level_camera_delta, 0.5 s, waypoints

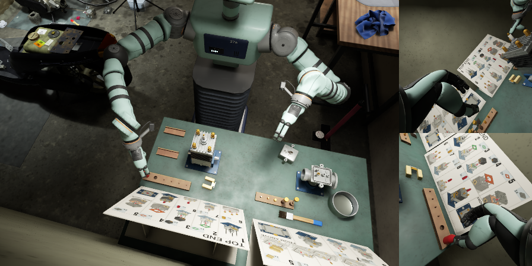R -216 862 303, 0 100 1, 24 1 -97, 30, tips 12 19 104, 20 61 105, 5 61 105. L 263 727 372, -22 90 -37, 46 43 78, 37, tips 12 -14 105, 17 -64 105, 4 -64 106. Base. Camera 969, -1 89 46, 100 1 0

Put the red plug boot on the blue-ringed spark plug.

R487527496499489500501t500500500i500500500m500500500 L500500500500500500499t500500500i500500500m500500500 B500500500
